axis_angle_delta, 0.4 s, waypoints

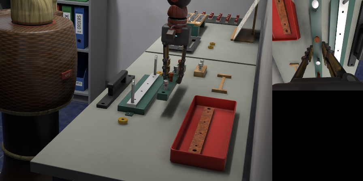R 641 30 85, 1 0 -100, -97 -23 -1, 31. Base. Camera 1203 -1258 574, -45 82 -36, 87 49 5

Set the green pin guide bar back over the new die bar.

position: -5.8 -1.5 5.8; rotation: -0.81 -0.59 -0.02 0.1; gripper: 2.0
base: 0.0 0.0 0.0
